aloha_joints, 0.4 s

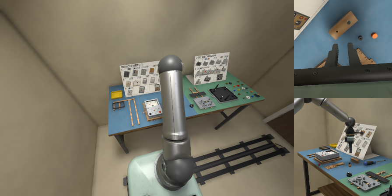R joints 6 46 -21 86 19 52 3, 593 -207 91, 0 0 -100, -60 -80 0, 20. Torso joints 518. Base. Head -14 48. Camera 8 131 727, 64 -16 -75, -24 -97 0
[0.113, 0.796, -0.370, 1.503, 0.335, 0.905, 0.054, 0.18, 0.518, 0.000, 0.000, 0.000, -0.245, 0.845]

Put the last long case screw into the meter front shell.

[0.249, 0.871, -0.252, 1.344, 0.237, 0.951, -0.377, 0.18, 0.518, 0.000, 0.000, 0.000, -0.245, 0.845]
